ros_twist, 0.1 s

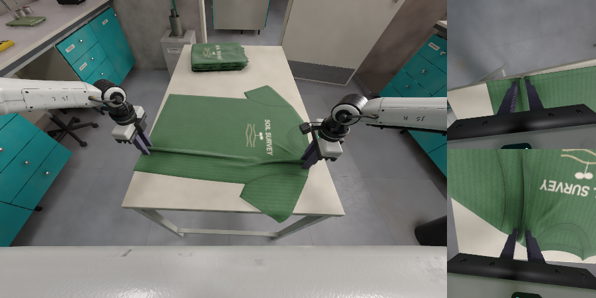R 451 -311 814, 1 0 -100, 99 -11 1, 24. L 516 305 815, 1 0 -100, 99 -11 1, 24. Base. Head 0 55. Camera 141 0 1343, 58 0 -82, 0 -100 0

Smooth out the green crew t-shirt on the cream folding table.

right_twist: {linear: {x: 0.000, y: 0.000, z: -0.004}, angular: {x: 0.00, y: 0.00, z: 0.00}}
right_gripper: {position: 0.016}
left_twist: {linear: {x: 0.000, y: 0.000, z: 0.000}, angular: {x: 0.00, y: 0.00, z: 0.00}}
left_gripper: {position: 0.016}
cmd_vel: {linear: {x: 0.000, y: 0.000}, angular: {z: 0.00}}
head: {pan: 0.00, tilt: 0.00}
